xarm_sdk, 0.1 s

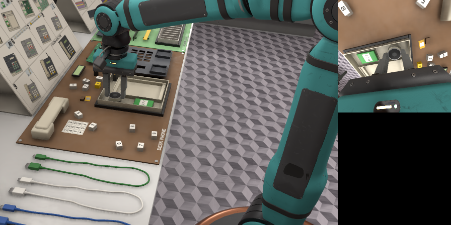R 571 -56 33, 0 0 -100, 94 33 0, 34. Camera 49 745 635, 33 -75 -57, -89 -45 8
arm.set_servo_cartesian([571.2, -55.9, 33.1, -179.9, 0.1, 109.3])
arm.set_gripper_position(264)

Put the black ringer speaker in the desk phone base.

arm.set_servo_cartesian([572.0, -56.0, 30.0, -179.9, 0.1, 109.3])
arm.set_gripper_position(6)
